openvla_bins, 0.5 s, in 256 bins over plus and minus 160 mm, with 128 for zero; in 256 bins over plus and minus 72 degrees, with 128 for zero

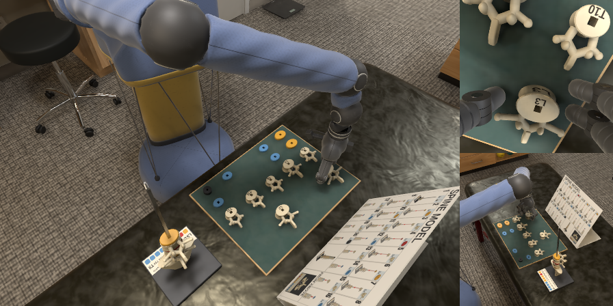R 307 51 1017, 4 60 80, 45 -72 52, 68, tips 0 -46 174, 15 44 175, -15 44 175. Base. Camera 1551, -3 -61 -79

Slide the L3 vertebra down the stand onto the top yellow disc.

128 128 128 128 128 128 70 128 140 131 128 120 130 128 118 131 128 128 128
